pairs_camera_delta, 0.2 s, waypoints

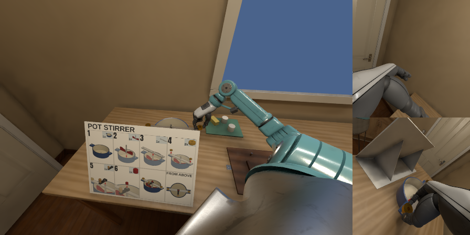R 122 46 624, 1 77 64, -99 8 -8, 12, tips 15 28 124, 16 65 125, 6 45 63. L -431 -92 157, 56 -10 82, 77 44 -46, 96, tips 15 12 123, 21 -106 124, 4 -106 125. Base. Head -40 40. Camera 554, 0 -76 -64

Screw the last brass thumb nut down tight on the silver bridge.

R: position x=-19 y=-8 z=+16 rotation rx=+0.3 ry=-1.7 rz=-0.5 grip=-12 thumb thumb_x=+1 thumb_y=+12 thumb_z=-3 index index_x=+1 index_y=-11 index_z=-3 middle middle_x=+0 middle_y=+0 middle_z=+0 | L: position x=+0 y=+0 z=+0 rotation rx=+0.0 ry=+0.1 rz=+0.0 | base forward=+0 left=+0 turn_left=+0.0
